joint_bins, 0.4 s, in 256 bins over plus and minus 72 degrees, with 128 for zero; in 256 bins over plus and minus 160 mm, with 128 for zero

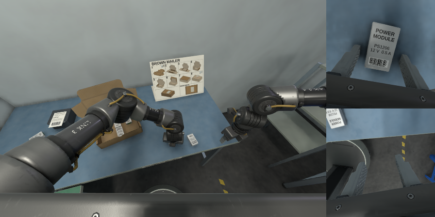R joints 91 50 -117 127 -68 -17 -38, 390 -324 167, 4 -1 -100, 38 -92 2, 51. L joints 70 -12 -119 77 -60 -27 -9, 438 -58 17, 22 -3 -97, -14 -99 0, 70. Torso joints 864. Base. Head 0 52. Camera 126 0 753, 62 0 -79, 0 -100 0

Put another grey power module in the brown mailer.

128 128 128 128 128 128 128 119 128 128 128 128 128 128 128 70 128 128 128 128 128 128
